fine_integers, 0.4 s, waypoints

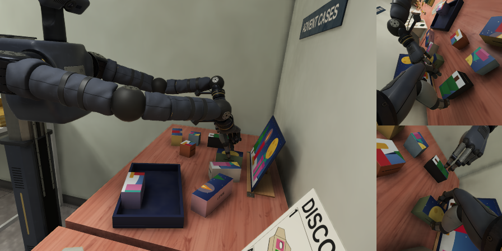R 710 39 54, 29 -5 -96, 17 99 0, 47, tips 15 14 124, 24 76 125, 6 76 125, -10 41 65, -21 39 58. L 677 222 98, 30 -3 -95, 10 100 0, 67, tips 15 -6 124, 24 -87 126, 6 -88 125, -10 -40 66, -21 -39 59. Base. Camera 600 -798 418, -7 95 -31, 99 10 7
71017,3900,5428,2426,28352,-370,4674,1506,1443,12427,2378,7621,12507,623,7614,12503,-962,4054,6458,-2114,3944,5819,67683,22248,9822,1353,28350,-257,6669,1527,-597,12429,2402,-8726,12558,585,-8808,12532,-954,-4002,6605,-2094,-3918,5920,0,0,0

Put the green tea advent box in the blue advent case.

71036,3898,5896,2426,28333,-364,3092,1608,2557,12261,2279,7021,12507,623,6914,12403,-959,4049,6035,-2002,4046,5435,67677,22246,9832,1354,28331,-258,6667,1535,-585,12428,2407,-8732,12556,588,-8789,12530,-955,-3996,6601,-2143,-3910,5897,0,0,-1
